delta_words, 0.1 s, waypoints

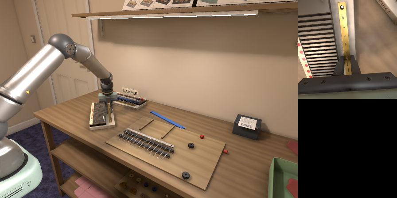R -252 508 1024, 0 100 0, 97 0 25, 16. Base. Camera 1343, 0 38 92, 100 0 0

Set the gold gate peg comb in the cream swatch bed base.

R right 0 tipaway 0 open 6 B500499500
